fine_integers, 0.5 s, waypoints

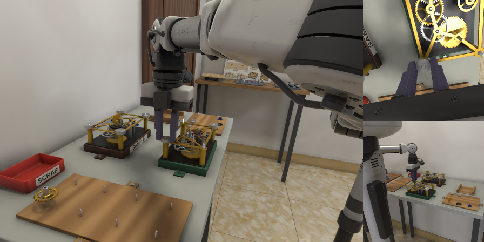R 638 40 81, 0 0 -100, -100 0 0, 23. Base. Camera 470 513 294, 25 -91 -33, -96 -29 6
63782,4011,8113,22253,-22161,1,2310,0,0,0

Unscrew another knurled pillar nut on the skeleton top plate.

63776,4012,8112,24386,-19795,7,3810,-8,-8,0
